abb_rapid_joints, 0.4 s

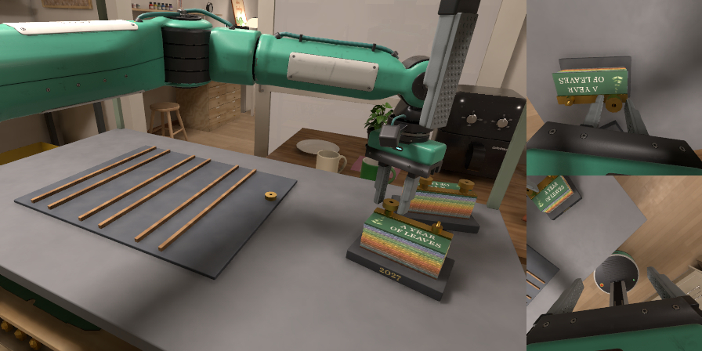R joints 118 27 -90 102 -63 96 -103, 497 -60 334, 0 0 -100, 0 -100 0, 110. L joints 94 25 -97 68 96 -86 -129, 731 171 107, -1 0 -100, -15 99 0, 36. Torso joints 620. Base. Camera 269 -131 387, 48 76 -43, 86 -51 4
T_ROB_R: MoveAbsJ [118.4,27.0,-90.4,102.5,-62.7,96.5,-103.0], vmax, fine, tool0;
T_ROB_R: g_MoveTo 110.0;
T_ROB_L: MoveAbsJ [93.8,25.5,-97.4,68.0,95.5,-85.9,-129.3], vmax, fine, tool0;
T_ROB_L: g_MoveTo 36.3;
Set_torso [620.5];
Set_base [0.0,0.0,0.0];

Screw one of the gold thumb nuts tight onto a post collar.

T_ROB_R: MoveAbsJ [118.5,26.9,-90.4,102.3,-62.5,96.6,-103.1], vmax, fine, tool0;
T_ROB_L: MoveAbsJ [95.1,25.3,-99.5,67.9,97.2,-85.1,-76.9], vmax, fine, tool0;
Set_torso [618.8];
Set_base [0.1,-0.1,0.0];
